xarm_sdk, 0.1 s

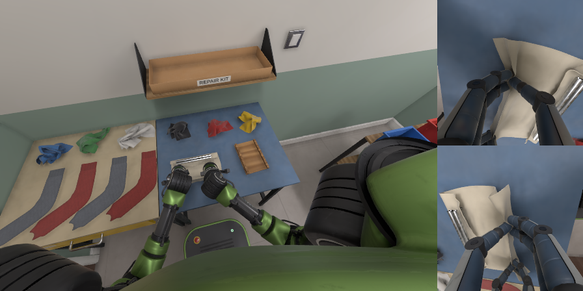R 387 -45 831, 18 0 -98, -98 3 -18, 0, tips 0 -6 146, 12 4 147, -12 5 147. L 398 94 809, 4 0 -100, 98 17 4, 0, tips 0 7 146, 12 -6 147, -12 -6 147. Base. Camera 99 -16 1604, 51 -12 -85, -23 -97 0
right.set_servo_cartesian([386.6, -45.0, 831.3, -169.4, 0.2, -92.0])
right.set_gripper_position(0)
right.move_thumb(0.0, -6.2, 145.8)
right.move_index(11.5, 4.2, 147.3)
right.move_middle(-11.5, 5.0, 147.2)
left.set_servo_cartesian([397.6, 93.7, 809.0, 177.6, 0.2, 99.9])
left.set_gripper_position(0)
left.move_thumb(0.0, 6.5, 146.4)
left.move_index(11.5, -5.6, 147.5)
left.move_middle(-11.5, -5.7, 147.5)
base.move(0.0, 0.0, 0.0)

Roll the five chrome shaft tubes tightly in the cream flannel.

right.set_servo_cartesian([387.5, -44.9, 838.9, -168.6, 0.6, -91.5])
right.set_gripper_position(2)
right.move_thumb(0.0, 11.9, 136.3)
right.move_index(11.5, -11.2, 139.7)
right.move_middle(-11.5, -10.2, 139.7)
left.set_servo_cartesian([400.8, 95.4, 827.6, 172.0, 0.9, 97.3])
left.move_thumb(0.0, -12.1, 136.5)
left.move_index(11.5, 9.7, 140.0)
left.move_middle(-11.5, 10.4, 140.0)
base.move(0.1, 0.0, 0.0)
